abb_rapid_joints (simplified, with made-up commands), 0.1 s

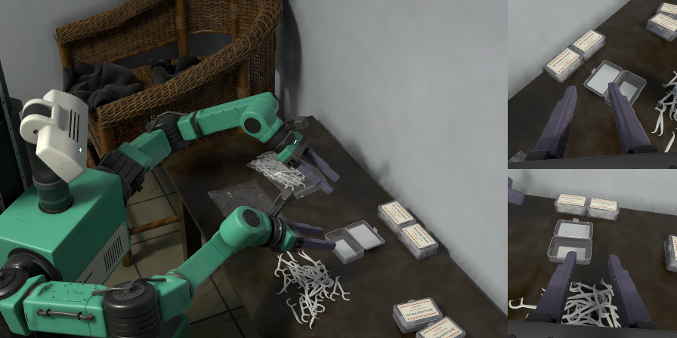R joints 101 2 -104 89 45 -37 -110, 535 250 111, 57 65 -51, 75 -66 0, 40. L joints -29 74 54 103 -99 63 -1, 503 415 135, 80 -1 -60, -1 -100 0, 40. Torso joints 229. Camera 810 -855 1153, -29 74 -60, 93 36 -1
T_ROB_R: MoveAbsJ [100.9,2.3,-103.7,89.4,45.5,-37.4,-110.5], v10, fine, tool0;
T_ROB_R: g_MoveTo 40.0;
T_ROB_L: MoveAbsJ [-28.9,73.6,54.2,103.2,-98.8,62.8,-1.2], v10, fine, tool0;
T_ROB_L: g_MoveTo 40.0;
Set_torso [228.9];

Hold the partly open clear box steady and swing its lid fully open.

Stop;
